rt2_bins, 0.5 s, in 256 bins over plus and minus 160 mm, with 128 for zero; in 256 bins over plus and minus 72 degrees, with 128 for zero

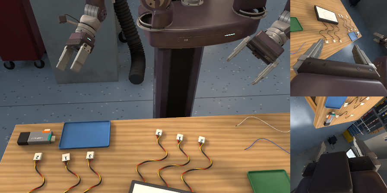R 152 -513 196, 67 -54 -51, 74 54 40, 94. L 337 23 232, 36 -82 -45, -73 -54 41, 94. Camera 869 -406 707, -70 16 -69, 22 98 -1

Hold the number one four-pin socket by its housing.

0 128 128 119 128 128 128 0 128 128 119 128 128 128 0
